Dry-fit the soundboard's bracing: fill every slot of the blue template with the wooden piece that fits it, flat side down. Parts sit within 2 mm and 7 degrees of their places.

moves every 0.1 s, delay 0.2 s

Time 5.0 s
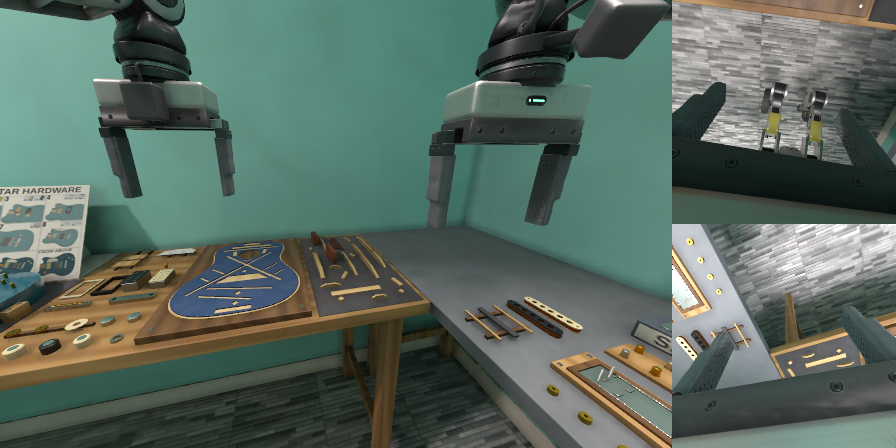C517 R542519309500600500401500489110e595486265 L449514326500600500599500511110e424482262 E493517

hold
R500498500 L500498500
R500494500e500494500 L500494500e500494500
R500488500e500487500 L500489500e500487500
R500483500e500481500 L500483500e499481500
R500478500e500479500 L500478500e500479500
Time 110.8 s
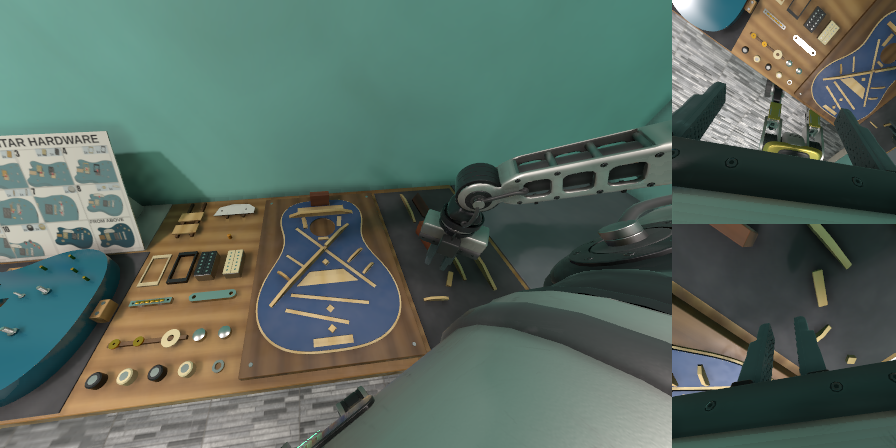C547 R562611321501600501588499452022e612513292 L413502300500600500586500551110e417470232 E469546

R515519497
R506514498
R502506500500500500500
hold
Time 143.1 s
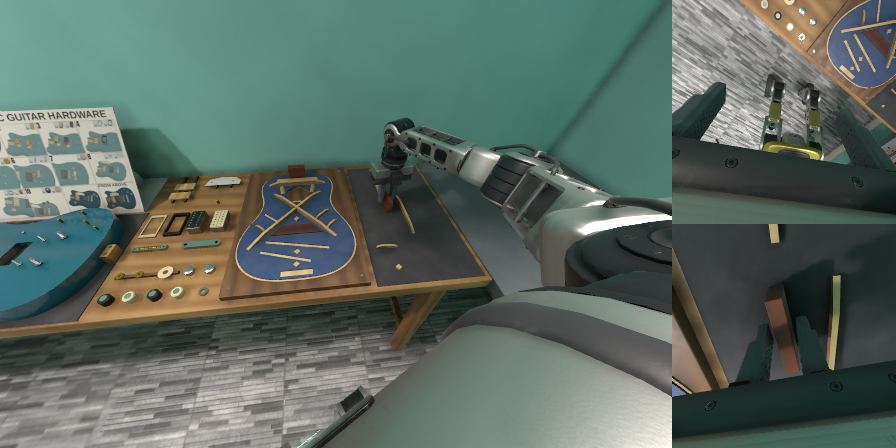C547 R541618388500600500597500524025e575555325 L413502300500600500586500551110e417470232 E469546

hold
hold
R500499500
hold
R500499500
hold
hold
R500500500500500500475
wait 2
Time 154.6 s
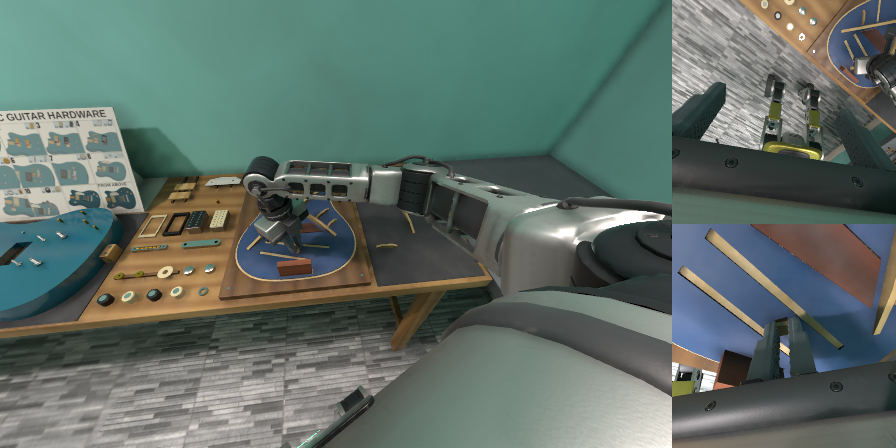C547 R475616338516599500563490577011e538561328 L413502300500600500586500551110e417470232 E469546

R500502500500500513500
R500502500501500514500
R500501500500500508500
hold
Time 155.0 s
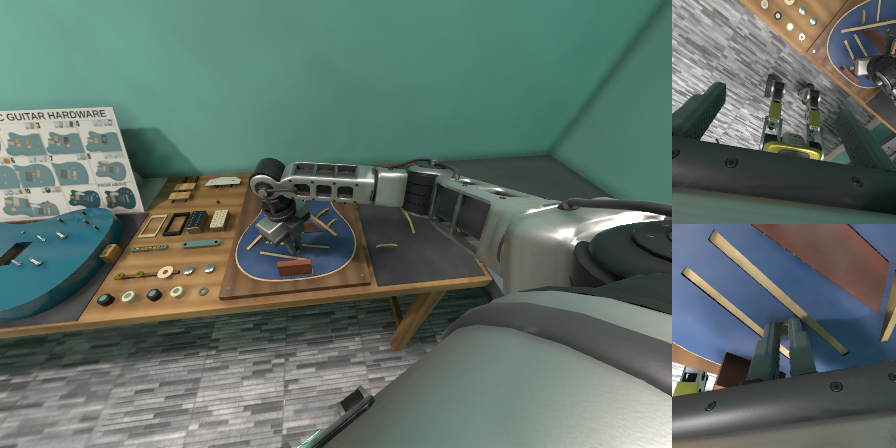C547 R475617338504600500563498577011e545562328 L413502300500600500586500551110e417470232 E469546

hold
hold
R500500500500500500510
R500500500500500500509
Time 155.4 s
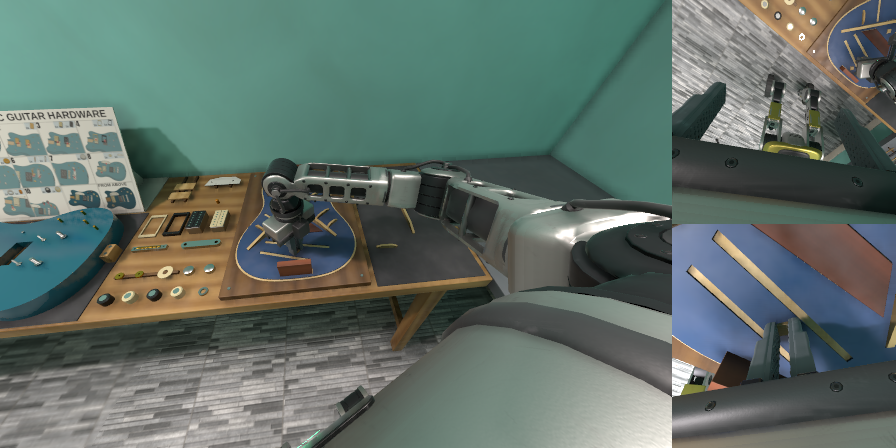C547 R475617338500600500563500577011e547562328 L413502300500600500586500551110e417470232 E469546

hold
hold
R502494501
R505482502500501500500
R515475506500504500500
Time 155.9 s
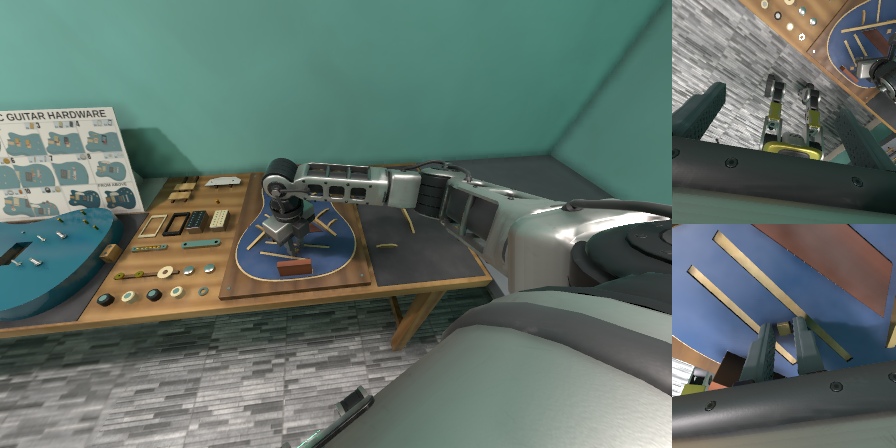C547 R475617338500600500563500577020e547562328 L413502300500600500586500551110e417470232 E469546

R530477513500509500500
R541483518500512500500
R547489519500513500500
R548494519500513500500
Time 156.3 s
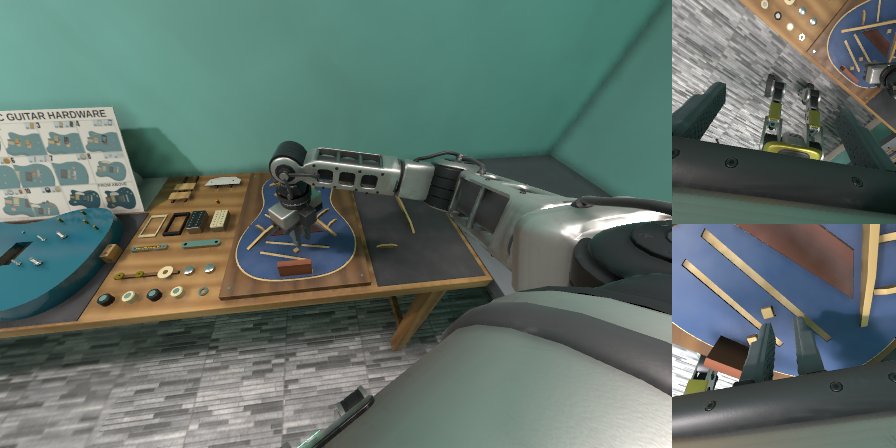C547 R484607342499600500570500572020e557558329 L413502300500600500586500551110e417470232 E469546

R548496520500513499500
R548498520499513499500
R547500520500514500500
R548502520500514500500
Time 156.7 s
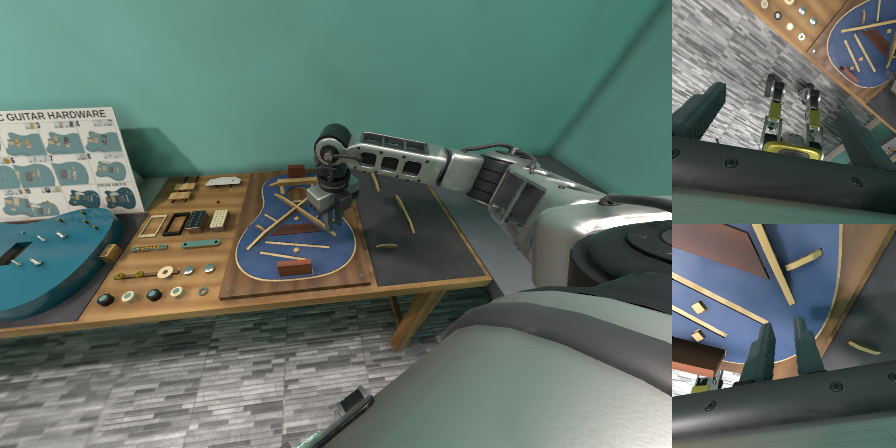C547 R504605350500600500582500557020e575554325 L413502300500600500586500551110e417470232 E469546

R548503519500513500500
R548504519500513500500
R548506520500513499500
R547508520500513499500
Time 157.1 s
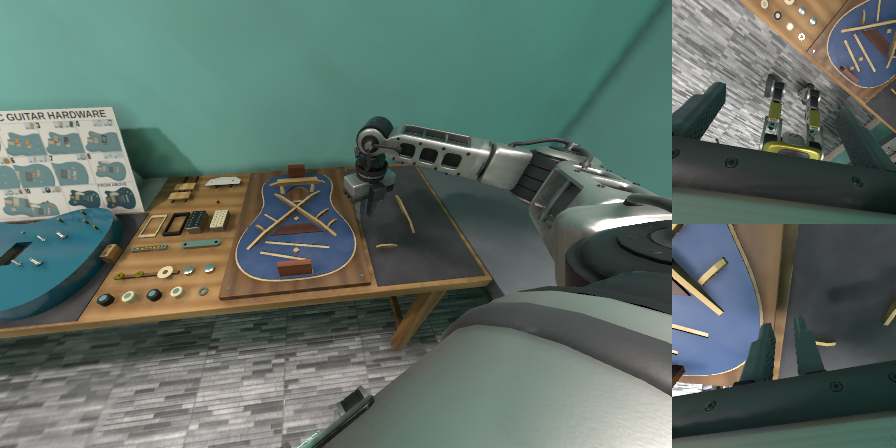C547 R525606358499600500592501539020e588549319 L413502300500600500586500551110e417470232 E469546

R546510520500513500500
R543513518500512500500
R538516515500511500500
R528517511500508500500
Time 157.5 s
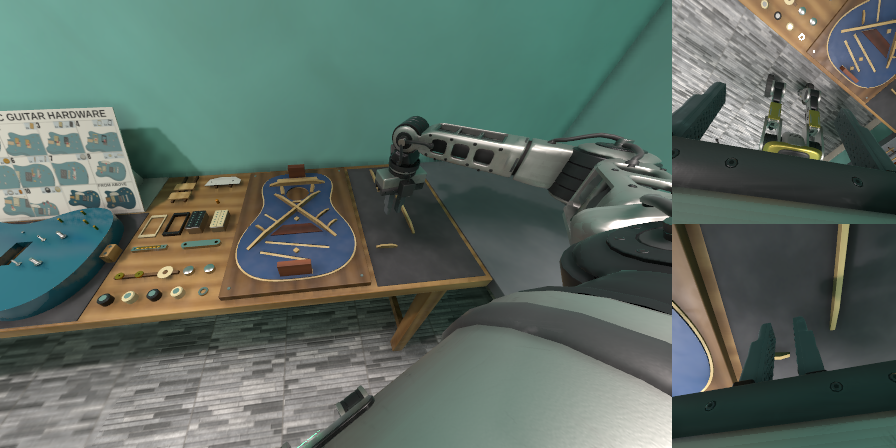C547 R545609366500600500598500521020e596545315 L413502300500600500586500551110e417470232 E469546

R517517507500505500500
R508513504
hold
R500501500
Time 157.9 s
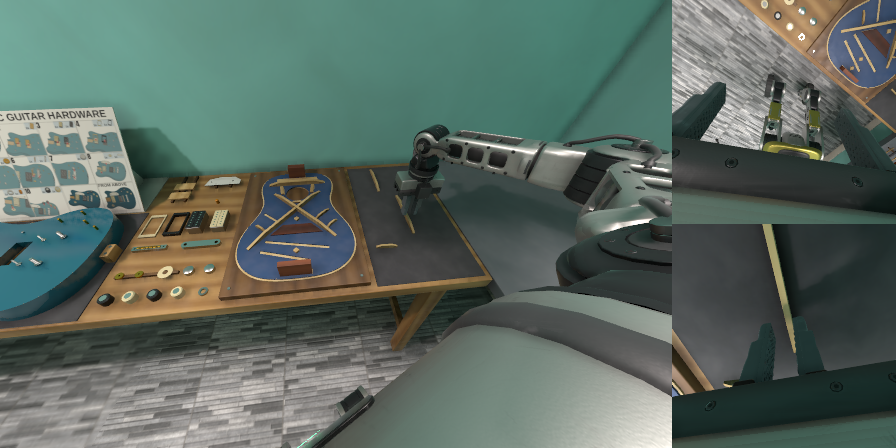C547 R555616370499600499599501510020e597546313 L413502300500600500586500551110e417470232 E469546

hold
R500500500
R500502500
R500505500
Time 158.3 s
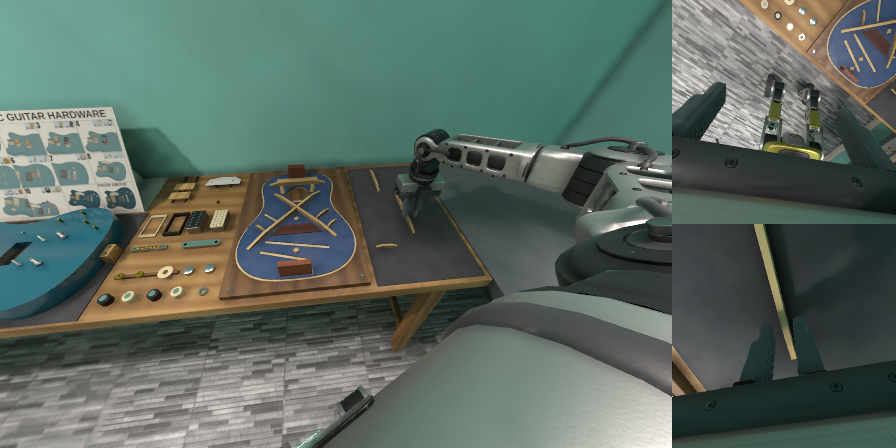C547 R556617370500600500599500511020e597546313 L413502300500600500586500551110e417470232 E469546

R500508500
R500510500
R500509500
R500505500
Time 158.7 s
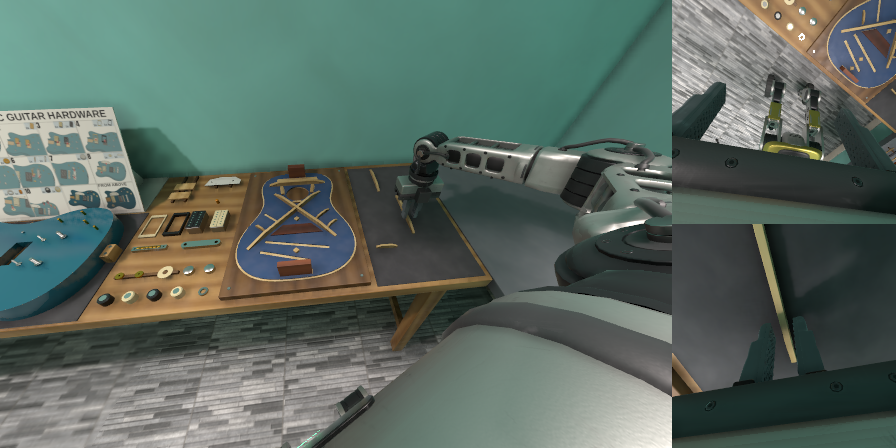C547 R556620371500600500599500511020e596547314 L413502300500600500586500551110e417470232 E469546

hold
hold
R500500500500500500480
hold
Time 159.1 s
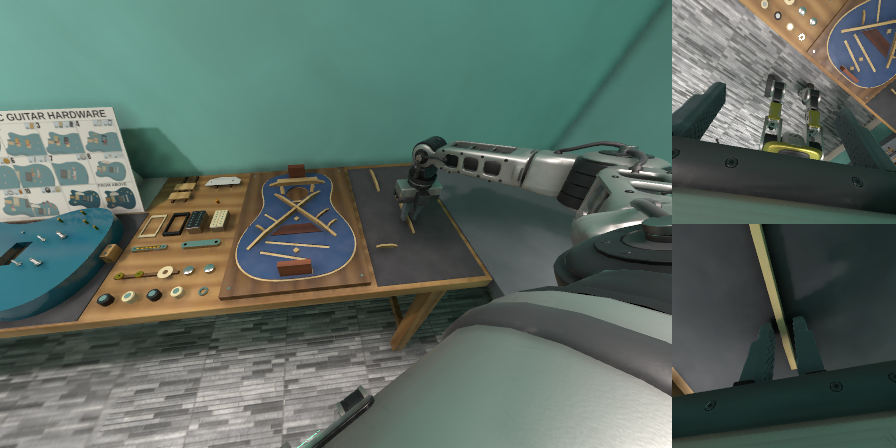C547 R556621371500600500599500511020e596548314 L413502300500600500586500551110e417470232 E469546

hold
hold
R499498499
R492489497501496500500
R484479494501492500500
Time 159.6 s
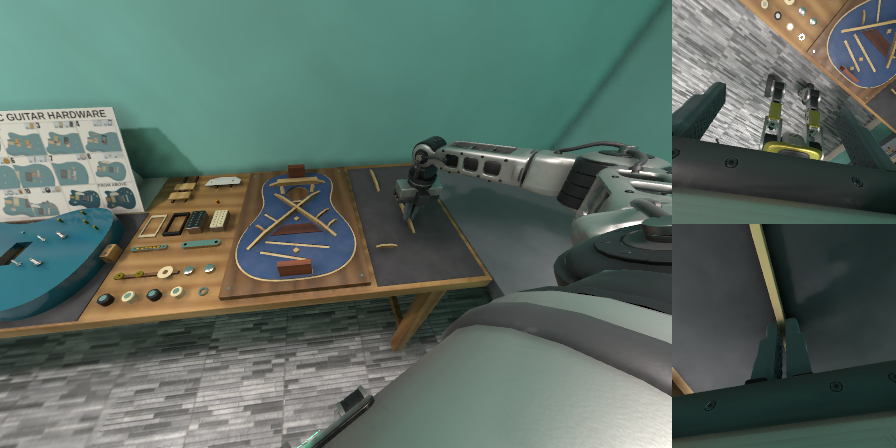C547 R556621370500600500599500511006e596548314 L413502300500600500586500551110e417470232 E469546

R475478490501487500500
R468482488500483500500
R464487486500481500500
R463490486501481500500
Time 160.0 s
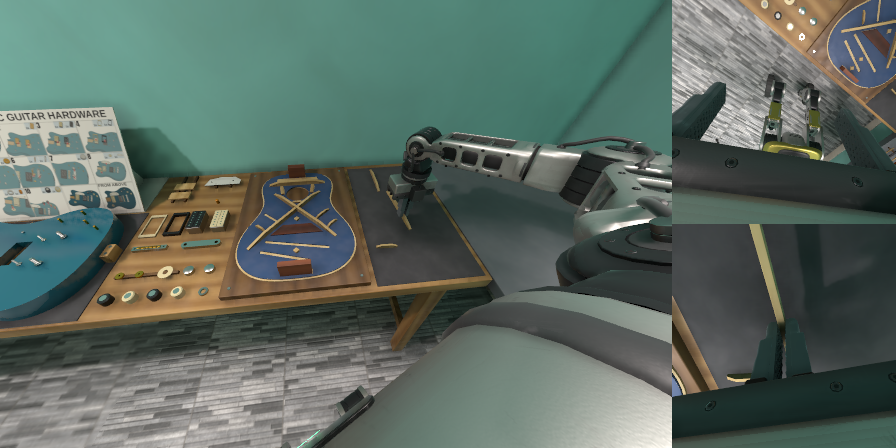C547 R546613367500600501596500528006e595547315 L413502300500600500586500551110e417470232 E469546

R465493486501481500500
R464494487501481500500
R464496487501481500500
R464497486501481500500
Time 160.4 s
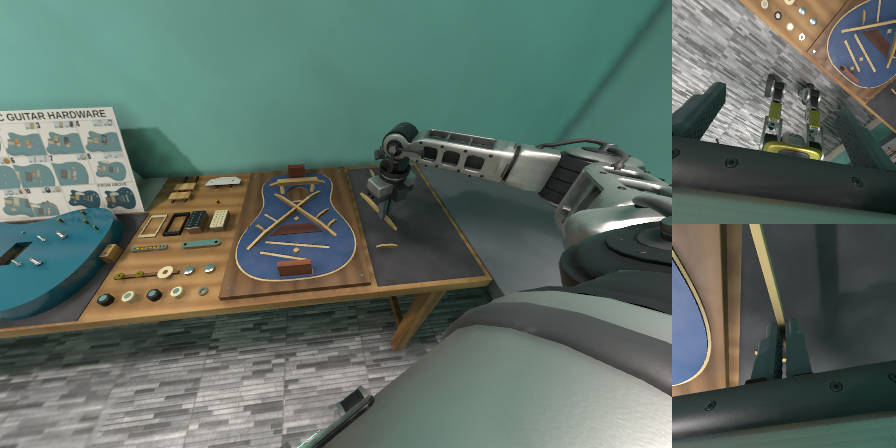C547 R530610361499600502584499554006e590549318 L413502300500600500586500551110e417470232 E469546

R465498486501481500500e479505511
R465498486501481499500
R464498486501481499500
R464500486501481500500
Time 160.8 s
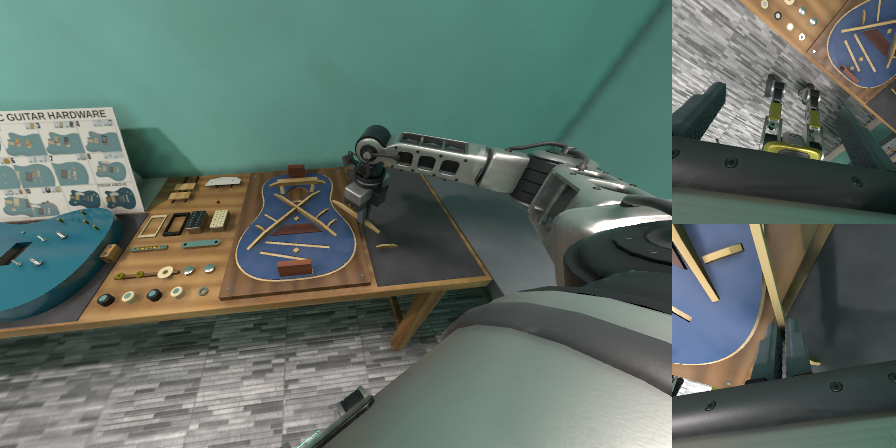C547 R515609355499600504566498575006e581552323 L413502300500600500586500551110e417470232 E469546

R465501486500481500500
R464502487501482500500
R464503486501482499500
R465505486501481499500
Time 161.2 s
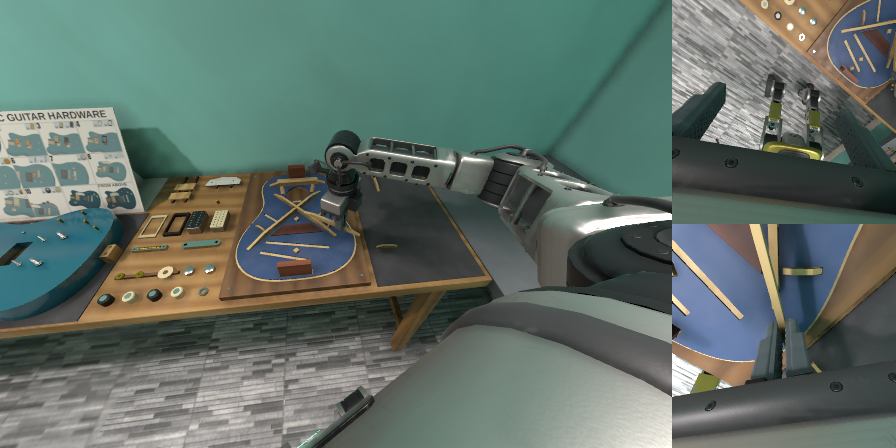C547 R498609349499600505539496592006e570556327 L413502300500600500586500551110e417470232 E469546

R467507487501482500500
R469509488501484500500
R477511492501488500500
R486511495501493500500
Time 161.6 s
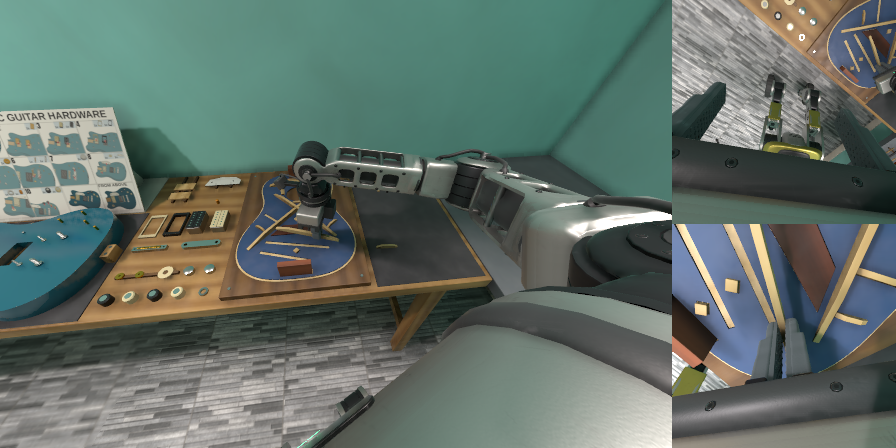C547 R484612343499600506515494599006e557559328 L413502300500600500586500551110e417470232 E469546

R495508498500497500500
R498503499
R500500500500500500500
hold
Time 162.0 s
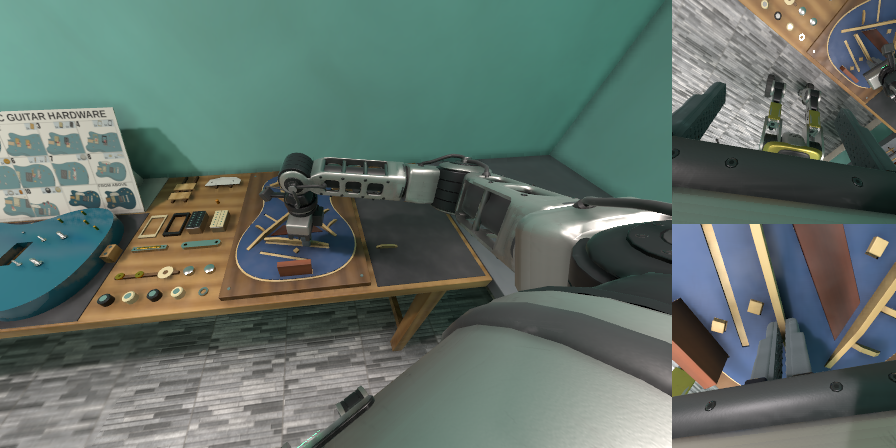C547 R482615343499600506511494599006e554560328 L413502300500600500586500551110e417470232 E469546

R500500500
R500502500
R500504499
hold
R501502498499500500500
